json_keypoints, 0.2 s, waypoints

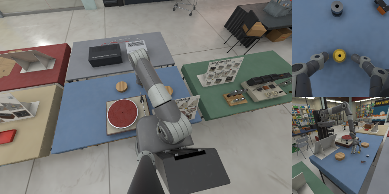R 698 52 31, 48 -15 -87, -22 -97 4, 55, tips 0 -41 176, 30 125 157, 0 38 178, -30 121 160. Base. Head -10 63. Camera 2 146 1027, 45 -8 -89, -17 -98 0
{"arm": {"points": [640.7, 69.6, 135.3, 706.6, 88.8, 29.9, 689.8, 15.4, 33.0], "thumb": [0.0, -41.1, 176.2], "index": [30.3, 124.7, 156.6], "middle": [0.0, 37.6, 178.0], "ring": [-30.3, 121.1, 160.2]}, "base": [0.0, 0.0, 0.000], "head": [-0.176, 1.100]}

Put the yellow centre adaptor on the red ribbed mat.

{"arm": {"points": [644.0, 68.9, 127.5, 709.1, 83.9, 22.4, 694.3, 19.3, 25.0], "thumb": [0.0, -35.6, 176.2], "index": [30.3, 124.7, 157.2], "middle": [0.0, 32.6, 178.0], "ring": [-30.3, 125.5, 156.1]}}
